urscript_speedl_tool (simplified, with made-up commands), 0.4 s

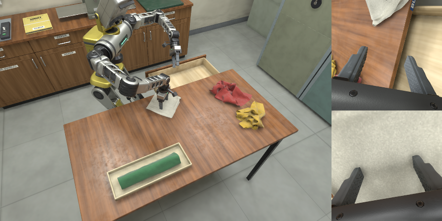R -8 1030 943, 0 100 0, -39 0 -92, 80. L 75 906 1191, 6 68 -73, -30 71 64, 61. Base. Camera 1845, 0 76 65, 100 -1 0

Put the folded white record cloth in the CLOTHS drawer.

right: speedl(in_tool([0.028, -0.073, 0.000, 0.00, 0.01, -0.67]), a=5)
right: rq_move(69)
left: speedl(in_tool([0.000, 0.000, 0.000, 0.00, 0.00, 0.00]), a=5)
left: rq_move(114)
set_base([0.000, 0.000, 0.000])
